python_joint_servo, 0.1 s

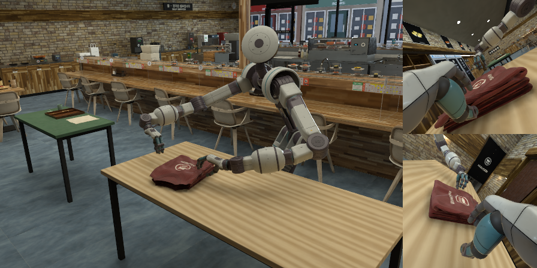R joints 89 19 -59 45 112 -83 -90, 846 -56 107, -8 30 -95, -23 92 31, 60, tips 22 17 153, 30 98 154, 6 98 154. L joints 17 57 -12 106 136 -26 -89, 622 304 78, 46 -48 -75, -52 53 -67, 45, tips 21 -25 153, 30 -91 155, 6 -91 155. Torso joints 450. Base. Camera 1092 2137 909, -23 -92 -30, -97 25 -4
right.servo_j([1.547, 0.337, -1.024, 0.781, 1.958, -1.452, -1.575])
right.gripper.move(0.060)
right.move_thumb(0.022, 0.017, 0.153)
right.move_index(0.030, 0.098, 0.154)
right.move_middle(0.006, 0.098, 0.154)
left.servo_j([0.293, 0.992, -0.206, 1.846, 2.379, -0.451, -1.548])
left.gripper.move(0.045)
left.move_thumb(0.021, -0.025, 0.153)
left.move_index(0.030, -0.091, 0.155)
left.move_middle(0.006, -0.091, 0.155)
torso.move(0.450)
base.move(0.000, 0.000, 0.000)

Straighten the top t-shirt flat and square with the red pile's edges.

right.servo_j([1.547, 0.336, -1.024, 0.779, 1.958, -1.452, -1.576])
right.gripper.move(0.061)
right.move_middle(0.006, 0.099, 0.155)
left.servo_j([0.330, 1.012, -0.215, 1.802, 2.385, -0.483, -1.532])
left.move_thumb(0.021, -0.026, 0.153)
left.move_index(0.030, -0.090, 0.154)
